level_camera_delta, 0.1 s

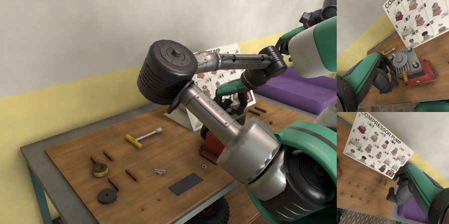R 433 294 985, -1 100 0, -56 0 83, 12, tips 17 28 107, 18 66 108, 6 43 74, -10 41 66, -21 38 59. L 189 397 763, -2 100 2, 78 3 -63, 6, tips 18 -32 107, 18 -62 108, 6 -43 73, -10 -40 65, -22 -40 58. Base. Camera 578, 0 46 89, 100 -1 0

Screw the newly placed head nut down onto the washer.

R500500500500500500501t499500500i500500500m500500500r500500499l500500500 L497498506500500500499t500500500i500500500m500500500r500500501l501501501 B500500500
